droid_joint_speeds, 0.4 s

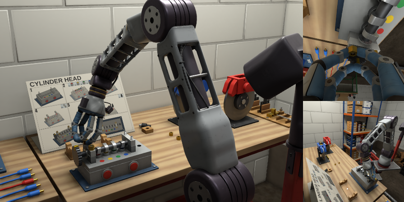R joints 60 21 103 31 66 150, 667 -371 139, 35 33 -88, -70 71 -1, 10, tips 18 -14 146, 18 12 146, -18 5 145, -18 -4 145. Torso joints 277. Base. Camera 550 650 591, -11 -95 -30, -99 12 -1

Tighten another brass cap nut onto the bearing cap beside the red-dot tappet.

[0.00, -0.17, 0.26, 0.19, -0.44, 0.52, 0.90, -0.002, -0.071, 0.038, 0.003, 0.098, 0.061, 0.000, 0.091, 0.063, 0.000, -0.089, 0.061, 0.000, 0.000, 0.000, 0.000]
